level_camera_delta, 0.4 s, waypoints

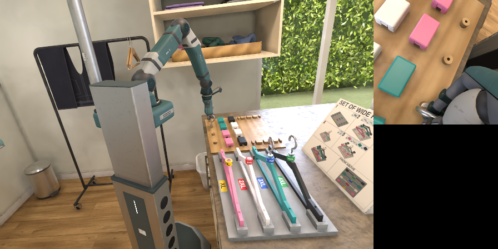R 114 512 1296, 16 80 58, -21 60 -77, 0, tips 15 39 125, 22 52 126, 4 51 126. Base. Camera 603, -4 39 92, 99 10 0

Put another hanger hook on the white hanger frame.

R500461500t501503499i499494498m500497499
